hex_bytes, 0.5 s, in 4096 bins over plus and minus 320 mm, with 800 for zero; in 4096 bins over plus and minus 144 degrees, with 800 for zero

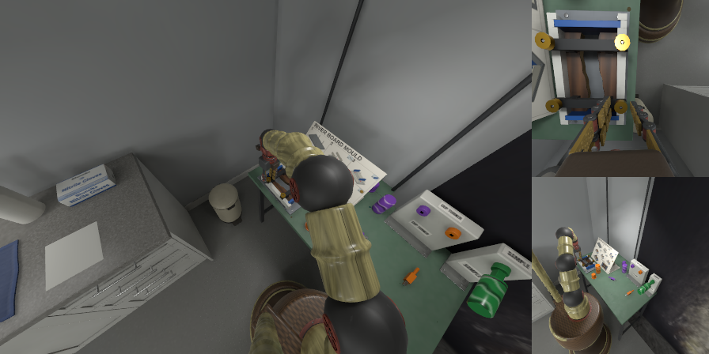R 17 781 510, 0 100 0, -76 0 -65, 39. Base. Camera 874, 0 84 55, 100 0 0

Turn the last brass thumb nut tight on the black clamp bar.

85C7A55AE8008008008BB800800800
